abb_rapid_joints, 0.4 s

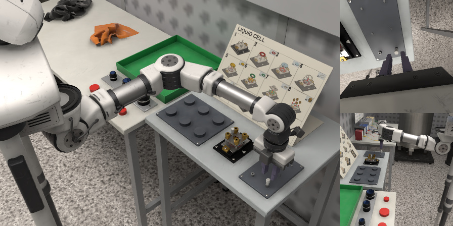R joints -15 97 94 82 83 87 98, 769 -257 72, 0 1 -100, 26 -97 -1, 24. Torso joints 591. Base. Camera 188 -878 1006, 30 70 -64, 91 -42 -4
MoveAbsJ [-14.8,96.9,94.3,82.0,82.8,87.1,98.2], vmax, fine, tool0;
g_MoveTo 24.4;
Set_torso [590.8];
Set_base [0.0,0.0,0.0];

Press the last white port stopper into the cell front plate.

MoveAbsJ [-14.9,96.6,94.6,82.3,83.1,86.7,98.1], vmax, fine, tool0;
Set_base [0.2,0.0,0.0];
